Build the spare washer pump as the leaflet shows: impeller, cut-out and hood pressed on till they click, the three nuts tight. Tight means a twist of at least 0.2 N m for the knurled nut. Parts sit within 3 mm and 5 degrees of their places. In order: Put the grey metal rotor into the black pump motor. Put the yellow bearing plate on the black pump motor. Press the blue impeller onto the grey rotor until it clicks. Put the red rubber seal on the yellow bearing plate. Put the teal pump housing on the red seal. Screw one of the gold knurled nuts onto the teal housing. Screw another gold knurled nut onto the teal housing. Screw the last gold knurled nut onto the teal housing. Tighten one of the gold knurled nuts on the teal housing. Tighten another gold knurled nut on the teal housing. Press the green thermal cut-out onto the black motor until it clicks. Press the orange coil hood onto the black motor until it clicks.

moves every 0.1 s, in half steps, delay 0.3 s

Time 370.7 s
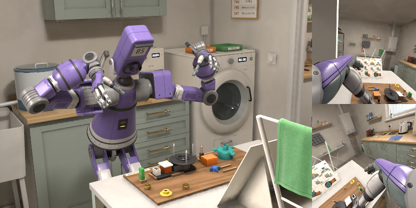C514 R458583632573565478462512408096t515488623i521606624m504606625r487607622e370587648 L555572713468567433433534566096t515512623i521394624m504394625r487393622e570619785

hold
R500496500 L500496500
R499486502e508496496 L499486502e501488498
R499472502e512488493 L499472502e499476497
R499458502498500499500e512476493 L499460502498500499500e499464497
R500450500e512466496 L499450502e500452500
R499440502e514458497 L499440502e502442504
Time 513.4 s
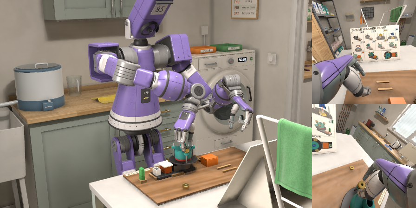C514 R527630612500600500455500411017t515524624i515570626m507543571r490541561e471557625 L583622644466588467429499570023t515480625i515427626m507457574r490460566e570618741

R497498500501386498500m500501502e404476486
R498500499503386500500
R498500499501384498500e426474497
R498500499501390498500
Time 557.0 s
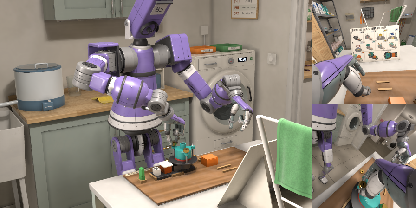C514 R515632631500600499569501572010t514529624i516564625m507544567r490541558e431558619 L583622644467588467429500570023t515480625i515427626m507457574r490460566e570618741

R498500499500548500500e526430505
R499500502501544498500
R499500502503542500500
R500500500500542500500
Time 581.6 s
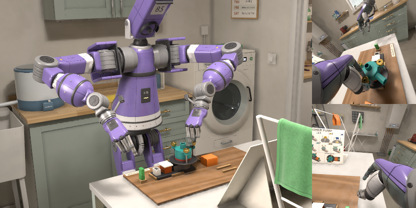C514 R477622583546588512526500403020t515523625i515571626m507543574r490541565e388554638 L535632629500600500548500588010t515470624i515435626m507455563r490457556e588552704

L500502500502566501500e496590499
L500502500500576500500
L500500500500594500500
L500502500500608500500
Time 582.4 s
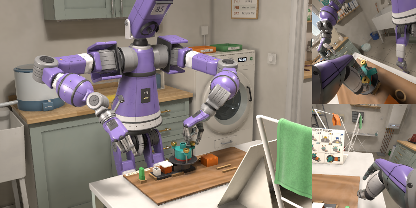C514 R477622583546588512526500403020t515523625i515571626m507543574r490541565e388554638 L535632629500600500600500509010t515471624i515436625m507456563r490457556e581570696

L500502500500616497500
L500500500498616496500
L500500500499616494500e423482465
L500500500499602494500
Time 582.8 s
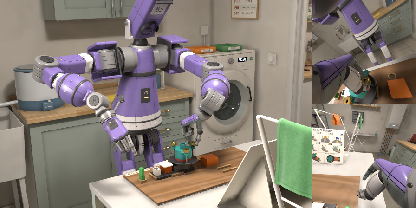C514 R477622583545588512526500403020t515523625i515571626m507543574r490541565e388554638 L535632629498600500570501428010t516471624i515436625m507456563r490457556e562570680

L500500500500588497500t498488497m499499499
L501500498500558497500
L501500498498528496500
hold
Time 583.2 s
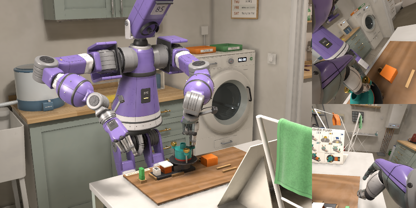C514 R477622583545588512526500403020t515523625i515571626m507543574r490541565e388554638 L534632629499600500502500400010t516471624i515437625m507455563r490457556e547568673

hold
Lt497488497i502512497
Lt499494499i501506499
L500500500500498500500t501500500i500501500
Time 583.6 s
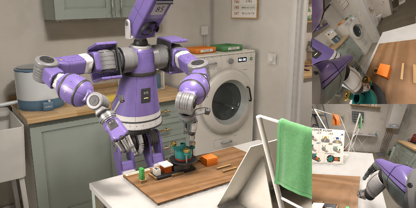C514 R477622583546588512526500403020t515523625i515571626m507543574r490541565e388554638 L534632629499600500483500401011t516471624i515436625m506455562r490457556e546567672

L500502500500496500500t501501500i500499500
L500500500500494500500t500502500
L500496500500486500500t500502500i500498500
L501490498500470500500t500504500i500497500
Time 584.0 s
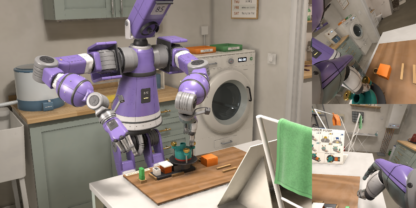C514 R477622583546588512526500403020t515523625i515571626m507543574r490541565e388554638 L534632629500600500484500401012t516472625i515435626m506455562r490457556e546566672

L501492498500440500500i500497500
L501496498500412500500m500500502r500501503
L502500501500396500500t499501500m500502507r500501505
L503502500500388500500t499500500m500502508r500501505
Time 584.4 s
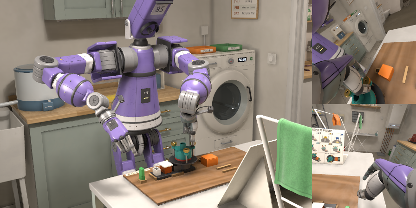C514 R477622583546588512526500403020t515523625i515571626m507543574r490541565e388554638 L534630629500600500499500400017t516475625i515432626m506455562r490457556e546567672

L501500498499386502500m500501504r500501505
L501500498499382502500m500500502r500501505e605514570
L502498501499386502500m500500502r500501504
L502500501500386503500
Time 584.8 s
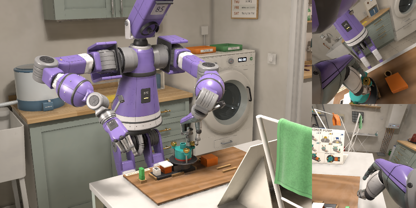C514 R477622583546588512526500403020t515523625i515571626m507543574r490541565e388554638 L535630629501600500558499419018t516477625i515430626m506457568r490458561e556570677

L502502501500382503500m500500502e589504591
L502500501499386502500m500500502
L500498503497398500500m500500502
L499500502497408500500m500500502e540472552
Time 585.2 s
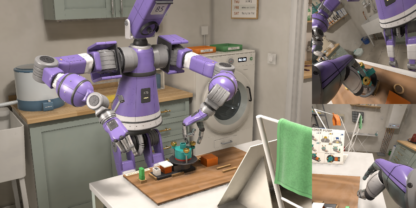C514 R477622583546588512526500403020t515523625i515571626m507543574r490541565e388554638 L535630629501600500599499488018t515477625i515430626m506457571r490459566e576573692

L499500502497416500500m500499502
L498500503499418502500e519484528
L498500503499420502500
L496500502499416502500
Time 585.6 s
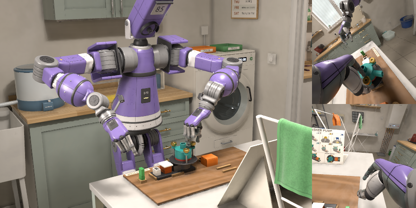C514 R477621583546588512526500403020t515523625i515571626m507543574r490541565e388554638 L535630629501600501577498563018t515477625i515430626m506457573r490459566e588569705

L500500500499410502500
L498500499499400502500
L500500497498390499500
L498498499498386499500e450536440
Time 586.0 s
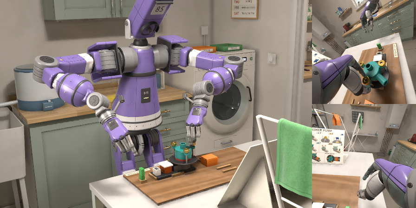C514 R477622583546588512526500403020t515523625i515571626m507543574r490541565e388554638 L535630630501600501538499593018t515477625i515430626m506456574r490459566e590568709

L498500499498382499500
L500500500501384498500e426532426
L499502502503384500500e417524427
L498500503504384498500e420494424
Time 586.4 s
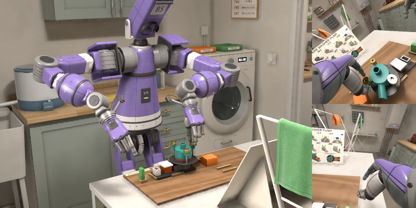C514 R477622583545588512526500403020t515523625i515571626m507543574r490541565e388554638 L535630629499600499456500590018t515477625i515430626m506456574r490459566e584576702

L498502503504388498500e426464429
L499502502502398497500e436452439
L500502500501422498500e449462458
L499508502501448498500e467480474
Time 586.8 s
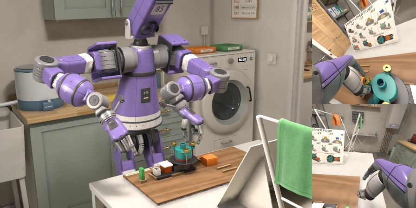C514 R477622583546588512526500403020t515523625i515571626m507543574r490541565e388554638 L535630629499600499405499531018t515477625i515430626m506456574r490459566e570580688

R500500500 L499506502501476498500e484492488
hold
L500500500
L500500500502500501500
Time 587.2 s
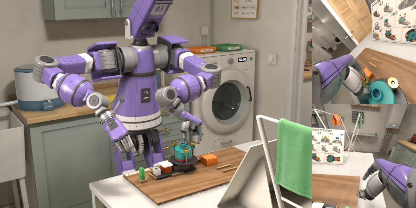C514 R477622583546588512526500403020t515523625i515571626m507543574r490541565e388554638 L535631629500600499402500481018t515477625i515430626m506456574r490459566e560573679

hold
hold
L500502500500502500500t500495500i500506500
L502502501t500494500i500507500e503490500
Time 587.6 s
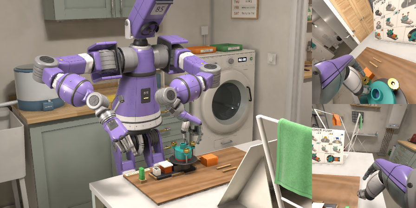C514 R477622583546588512526500403020t515523625i515571626m507543574r490541565e388554638 L535631630500600500402500480018t515477625i515430626m506456574r490459566e559572679

L502500501500504500500t500494500i500508500
Lt500494499i500503499
L500500500500504500500t500496499i501506498
Lt500492498i501510497m500500498r500500498
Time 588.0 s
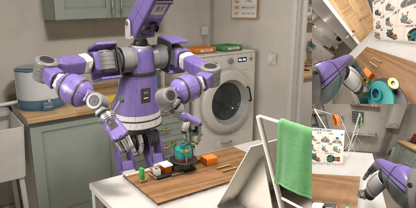C514 R477622583546588512526500403020t515523625i515571626m507543574r490541565e388554638 L535632630500600500402500481012t515473625i515435626m506456574r490459566e559572679

L500500500500504500500t500488497i502515496m500500497r500500497
L500500500500508500500i502514496m500500497
L500500500500530500500t500488496i502513496m500500497r500500497
L500500500500556500500m500500497r500500497
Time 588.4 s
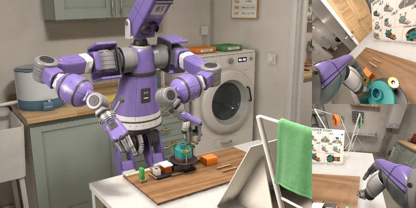C514 R477622583546588512526500403020t515523625i515571626m507543574r490541565e388554638 L535632630500600500401500484011t515472625i515436626m506456573r490459565e560571679

L500498500500584500500m500500497e552468528
L500498500499604502500m500500497r500500497
L500500500499614502500e574458551
L500500500500618500500m500500497r500499497
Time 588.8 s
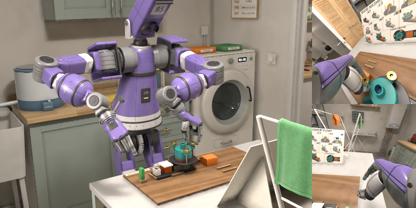C514 R477622583546588512526500403020t515523625i515571626m507543574r490541565e388554638 L535632630500600500401500511010t515471624i515437626m506456570r490459561e563569681

L500498500500618500500e570464566
L500498500502618501500m500500497
L500500500502614501500m500500497r500499499e552466564
L500500500500612503500
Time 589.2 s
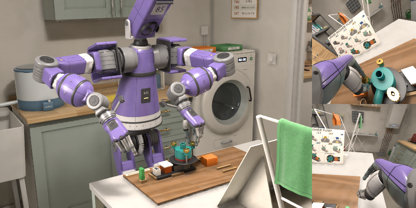C514 R477622583546588512526500403020t515523625i515571626m507543574r490541565e388554638 L535632629501600500439500579010t515471624i515437626m506456566r490459558e577562690

L500500500500592503500
L500500500500568503500e504458508
L499500502500556503500
L500500503502552501500
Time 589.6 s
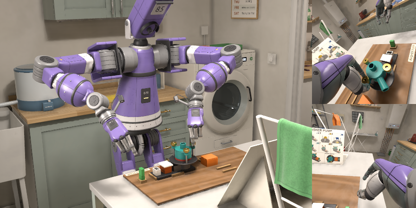C514 R477622583546588512526500403020t515523625i515571626m507543574r490541565e388554638 L535632629501600500514500599010t515471624i515436626m507456563r490458556e587555702

L503498500500548500500e489474489
L502500497500548500500e502520501
L501500498502548501500e516562512
L500498500502548501500e514578514
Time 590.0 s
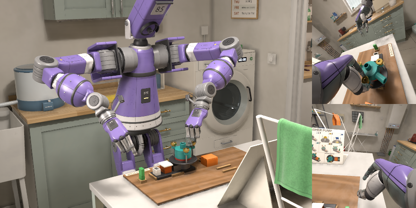C514 R477622583546588512526500403020t515523625i515571626m507543574r490541565e388554638 L535632629500600500551500586010t515471624i515436626m507456563r490458556e586546702

L500500500500548500500e507576508
L500498500500564500500e489574494
L500500500500586500500
L500500500500606500500
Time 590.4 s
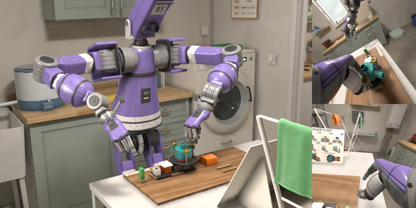C514 R477622583545588512526500403020t515523625i515571626m507543574r490541565e388554638 L535632629500600500577500564010t515471624i515436626m507456563r490458556e588555703

L500500500500616500500
L499500502501616498500e414508415
L499500502500616497500
L500498500500618497500
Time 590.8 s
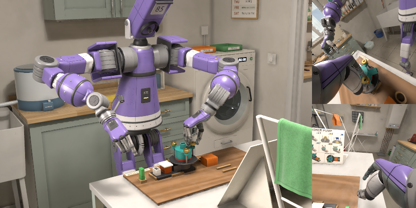C514 R477622583546588512526500403020t515523625i515571626m507543574r490541565e388554638 L535632629500600500599500517010t515471624i515436626m507456563r490458556e582568697

L500498500500618497500e389488430
L502500501500616497500
L502498501498618496500
L502498501499606494500
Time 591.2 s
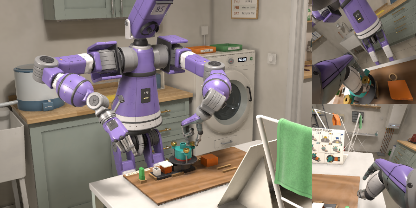C514 R477622583545588512526500403020t515523625i515571626m507543574r490541565e388554638 L535632629498600500573501432010t515471624i515436626m507456563r490458556e564570681

L500498500499590494500
L501498498499562494500
L501498498500530497500
hold
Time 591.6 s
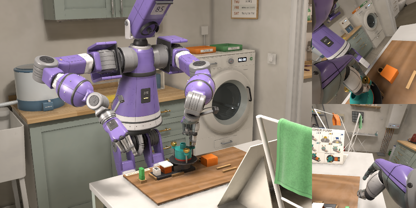C514 R477622583546588512526500403020t515523625i515571626m507543574r490541565e388554638 L534632630498600500505500400010t516472624i515437626m507456563r490458556e548568673

hold
hold
hold
L501498498498500499500t500494499i501507498
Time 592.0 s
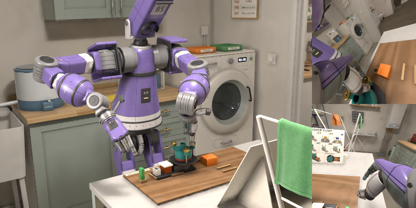C514 R477622583546588512526500403020t515523625i515571626m507543574r490541565e388554638 L534632630499600501485501401010t516472624i515437626m507456563r490458556e545567672

L501498498498498499500t501500500i500501500
Lt500501500i500499500
L500498500500494500500t500502500i500499500
L500494500500484500500t500502500i500499500
L500492500500470500500t500503500i500498500
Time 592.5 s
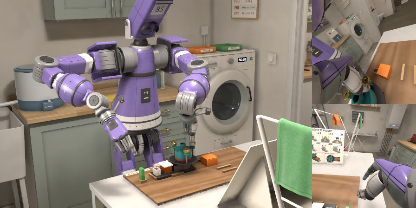C514 R477622583546588512526500403020t515523625i515571626m507543574r490541565e388554638 L535632629500600500486500401012t516472624i515435626m507456563r490458556e546567672

L503492500500442500500i500496500
L503498500500414500500i500497500
L503500500500394500500i500497499m500501505r500501504
L500502500499388502500i500499499m500500506r500501505e581512539
